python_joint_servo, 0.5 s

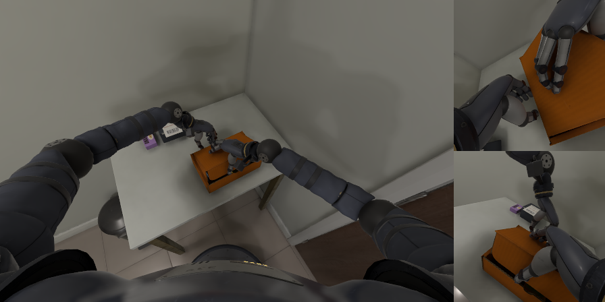R joints 30 26 -59 95 48 -40 11, 475 33 108, -9 35 -93, 73 66 18, 95, tips 15 -4 125, 21 104 125, 5 108 124, -13 108 120, -28 97 106. L joints 55 28 -78 64 90 -47 -30, 574 100 76, -19 -3 -98, -55 83 8, 30, tips 15 -24 124, 22 -69 125, 4 -69 125, -13 -69 121, -27 -71 110. Torso joints 841. Base. Head 2 57. Camera 119 2 739, 54 1 -84, 3 -100 0
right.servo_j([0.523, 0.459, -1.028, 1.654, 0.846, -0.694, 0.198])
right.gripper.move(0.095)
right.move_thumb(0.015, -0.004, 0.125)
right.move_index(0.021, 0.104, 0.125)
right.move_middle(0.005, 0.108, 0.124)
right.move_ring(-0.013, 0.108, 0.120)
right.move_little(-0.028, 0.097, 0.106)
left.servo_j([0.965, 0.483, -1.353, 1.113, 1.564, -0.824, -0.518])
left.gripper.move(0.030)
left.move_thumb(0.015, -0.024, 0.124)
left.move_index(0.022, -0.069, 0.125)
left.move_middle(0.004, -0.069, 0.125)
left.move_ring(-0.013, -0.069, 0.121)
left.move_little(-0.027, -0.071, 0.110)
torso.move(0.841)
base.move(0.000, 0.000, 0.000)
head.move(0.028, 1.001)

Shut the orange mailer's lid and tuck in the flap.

right.servo_j([0.526, 0.460, -1.042, 1.640, 0.866, -0.733, 0.202])
right.gripper.move(0.082)
right.move_thumb(0.015, -0.001, 0.126)
right.move_index(0.021, 0.098, 0.127)
right.move_middle(0.004, 0.098, 0.126)
right.move_ring(-0.013, 0.103, 0.122)
right.move_little(-0.028, 0.099, 0.106)
left.servo_j([0.965, 0.481, -1.353, 1.110, 1.565, -0.825, -0.520])
left.move_index(0.022, -0.070, 0.125)
left.move_ring(-0.013, -0.069, 0.122)
left.move_little(-0.027, -0.072, 0.110)
